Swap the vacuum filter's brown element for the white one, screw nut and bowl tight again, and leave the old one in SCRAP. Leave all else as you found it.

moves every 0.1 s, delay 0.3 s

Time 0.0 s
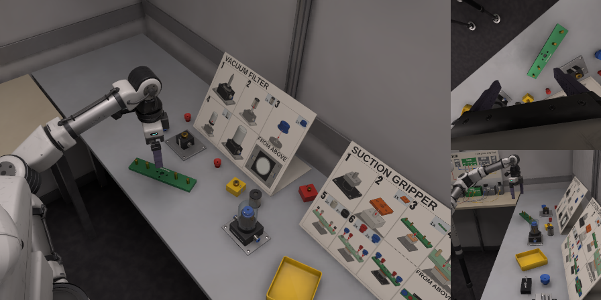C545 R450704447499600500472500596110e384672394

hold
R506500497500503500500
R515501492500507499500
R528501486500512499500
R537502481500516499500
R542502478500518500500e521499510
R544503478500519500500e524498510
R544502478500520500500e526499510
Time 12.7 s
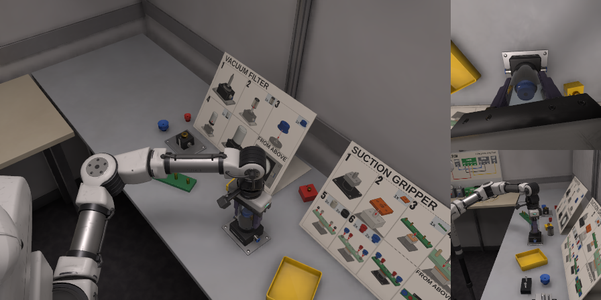C545 R515736413499600500418499558054e427686409

R502500500499445499500e498489497
R502500500499444499500
R502500500499444499500e498487496
R502500500499445499500
R502500500500449499500
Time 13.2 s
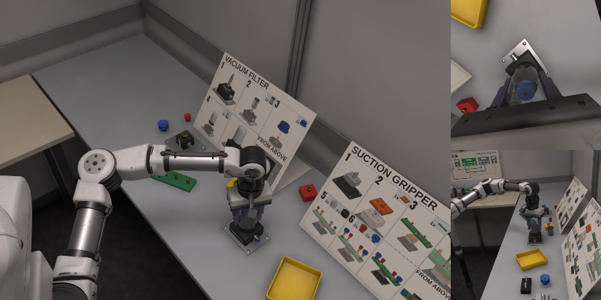C545 R515736413499600500406499467054e427681408

R502500500500466499500
hold
Re499497499
R501500500500500499500
hold
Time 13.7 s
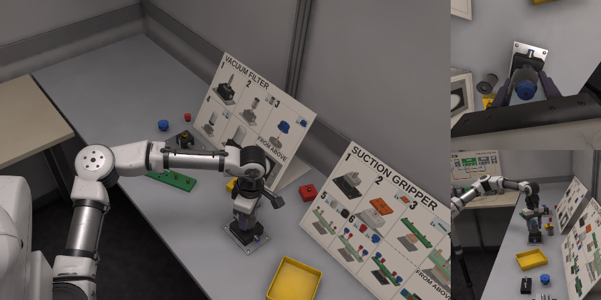C545 R515736413499600500463500407054e426676406

hold
R502500500500500499510
hold
hold
hold
R500500500500512499500
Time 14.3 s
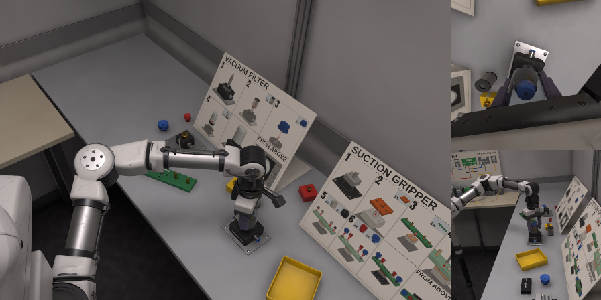C545 R515736413499600500466500406054e426675406

R499500500500532499500
R499500500500548500500e499512504
R500500500501554500500
R500500500501555500500e501510503
R500501500500555500500
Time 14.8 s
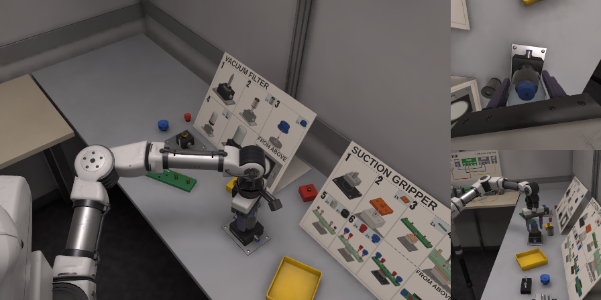C545 R516736413501600500441500419064e426677406

R500500500500555500500e502511503
R500500500501555500500
R500500500501555500500e501509502
R500500500500555500500
R500500500500555500500e501509502
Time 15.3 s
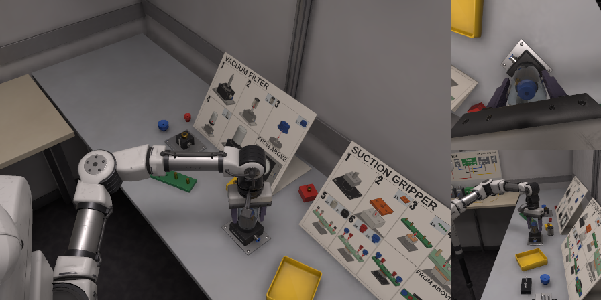C545 R516736413500600499400500501064e426683408

R500500500501555500500
R500500500501555500500e500506501
R500501500501555500500
R500500500500555500500e500506501
R500500500500555500500
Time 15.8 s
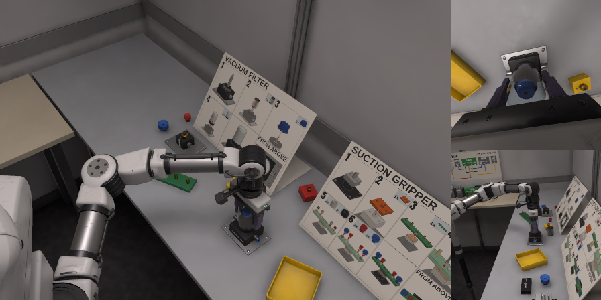C545 R516736413500600500443500582064e427688409

R500500500501555500500
R500501500501555500500e499507501
R500500500501555500500
R500500500500555500500e501506501
R500500500500555500500
